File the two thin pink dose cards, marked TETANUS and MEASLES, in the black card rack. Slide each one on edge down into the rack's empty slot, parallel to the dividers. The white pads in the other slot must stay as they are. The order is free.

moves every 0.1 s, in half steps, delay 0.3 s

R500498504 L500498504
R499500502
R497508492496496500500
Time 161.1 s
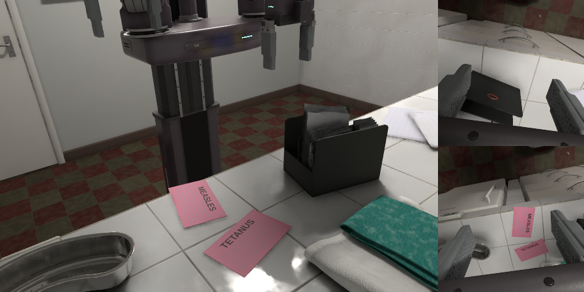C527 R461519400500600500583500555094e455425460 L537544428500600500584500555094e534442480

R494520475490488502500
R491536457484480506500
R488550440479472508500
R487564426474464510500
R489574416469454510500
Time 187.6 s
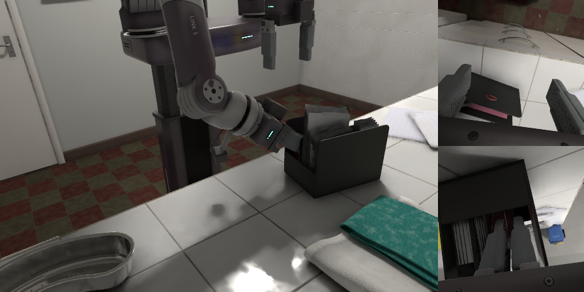C527 R539575388578556526470497595005e480484409 L537544428500600500584500555094e534441480

R490490498
R486486496
R482484492
R476480489
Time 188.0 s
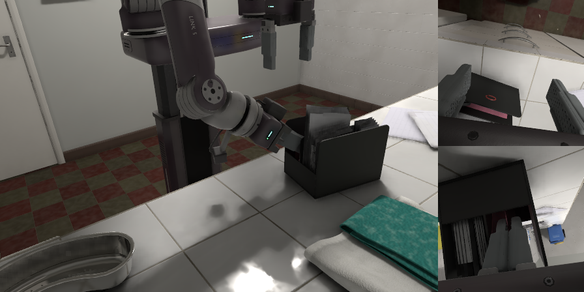C527 R538574387578556526470497595005e479484409 L537544428500600500584500555094e534441481

R469474491
R455468488
R439464486
R444472488
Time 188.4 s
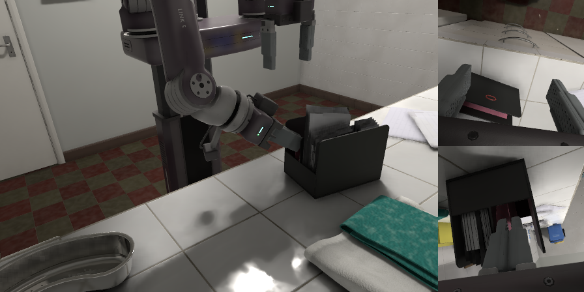C527 R533570385578556526470497595005e475481408 L537544428500600500584500555094e534441481

R470484493
hold
hold
hold
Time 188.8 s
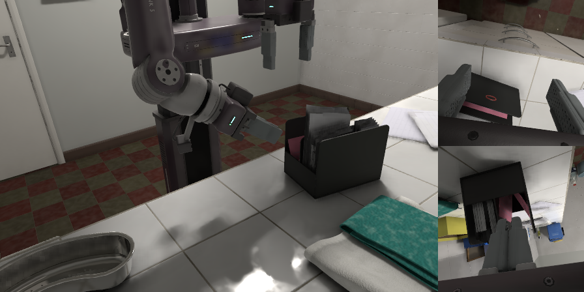C527 R523565382578556526470498595005e469477408 L537544428500600500584500555094e534441481

hold
hold
R498498504
hold
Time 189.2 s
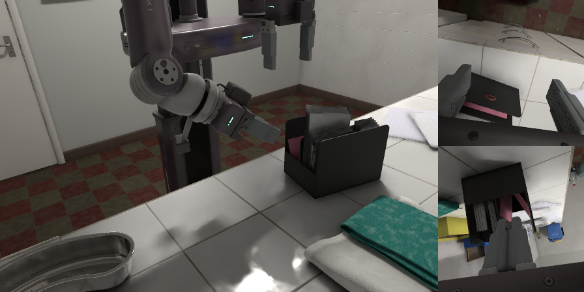C527 R523565382578557526470497595005e469477408 L538544428500600500584500555094e534441481

R500498504
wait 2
R493492506500500500540
R484486510500500500540
R473478516500500500540
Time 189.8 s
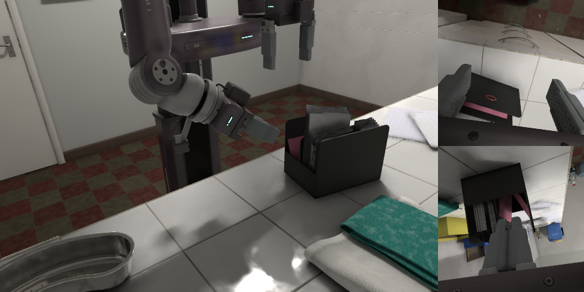C527 R523565382578557526470497595005e469477408 L537544428500600500584500555094e534441481

R465472519500500500522
R468474517
R478480514
R490490508
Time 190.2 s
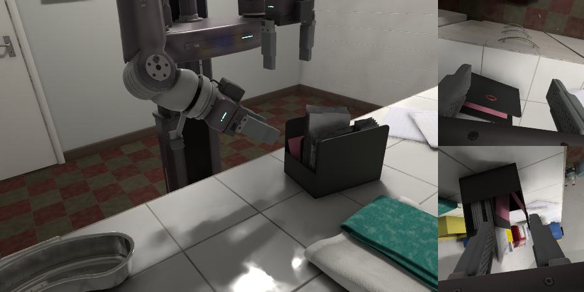C527 R519562384578557526470497595059e465472409 L537544428500600500584500555094e534441481

hold
R501498503
hold
hold
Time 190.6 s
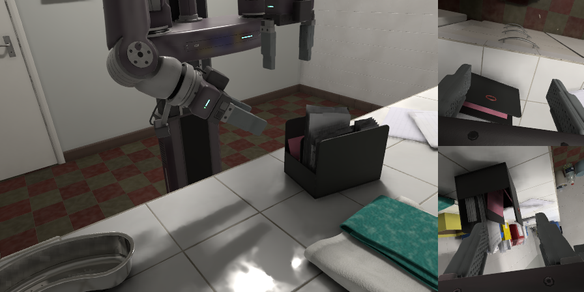C527 R515559386578556526470497595060e463470410 L537544428500600500584500555094e534441480

hold
hold
hold
hold
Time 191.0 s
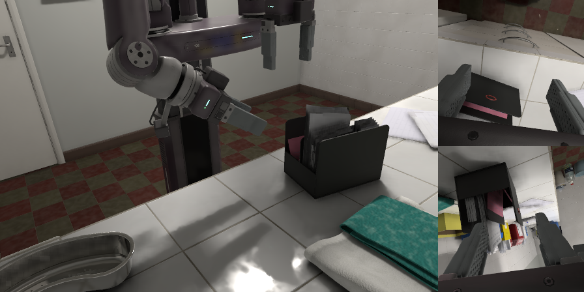C527 R515559386578556526470497595060e463469410 L537544428500600500584500555094e534441481

hold
hold
hold
hold
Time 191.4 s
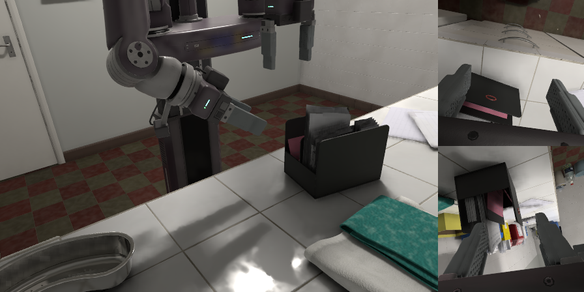C527 R515559386578556526470497595060e463469410 L537544428500600500584500555094e534441481

hold
hold
hold
hold
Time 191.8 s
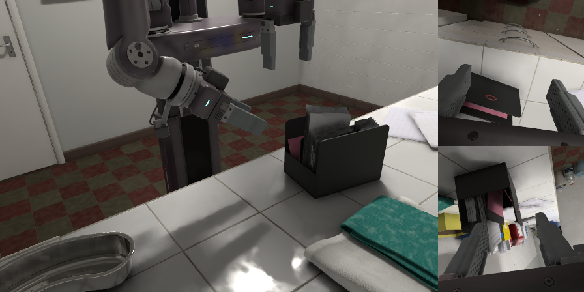C527 R515559386578556526470497595060e463469410 L537544428500600500584500555094e534441481

done
